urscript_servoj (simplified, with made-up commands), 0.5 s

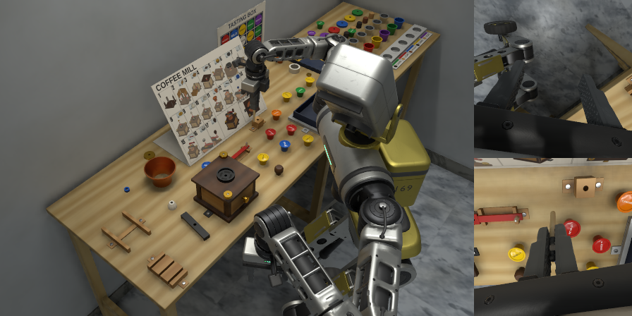R joints 98 110 -87 129 -86 100 54, 240 -435 146, 0 0 -100, -58 -81 0, 7. L joints 84 72 -65 134 -77 105 139, 301 260 184, 0 0 -100, 97 -26 0, 63. Torso joints 321. Base. Camera 430 829 1140, -7 -71 -70, -99 10 0
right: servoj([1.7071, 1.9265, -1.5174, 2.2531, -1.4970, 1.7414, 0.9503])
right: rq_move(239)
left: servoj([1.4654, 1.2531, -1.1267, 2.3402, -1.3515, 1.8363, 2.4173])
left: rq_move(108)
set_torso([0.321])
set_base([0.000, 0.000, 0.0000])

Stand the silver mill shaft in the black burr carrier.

right: servoj([1.7036, 1.4642, -1.3974, 2.3459, -1.3436, 1.7773, 1.5254])
right: rq_move(255)
left: servoj([1.4664, 1.2537, -1.1258, 2.3395, -1.3495, 1.8371, 2.4164])
set_torso([0.320])
